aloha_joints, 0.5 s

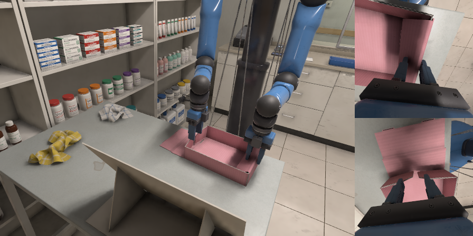R joints -21 11 89 0 -100 -66, 480 -65 894, 1 0 -100, -100 5 -1, 53. L joints -3 9 90 0 -99 1, 492 191 882, 0 0 -100, 5 100 0, 33. Torso joints 780. Base. Camera 1242 257 1439, -76 -41 -50, -50 87 4
[-0.059, 0.158, 1.572, 0.003, -1.731, 0.012, 0.35, -0.362, 0.199, 1.552, -0.003, -1.747, -1.160, 0.56, 0.780, 0.000, 0.000, 0.000]

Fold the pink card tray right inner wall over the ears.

[-0.058, 0.161, 1.539, -0.001, -1.706, 0.010, 0.31, -0.359, 0.203, 1.536, 0.003, -1.739, -1.171, 0.53, 0.780, 0.000, 0.000, 0.000]
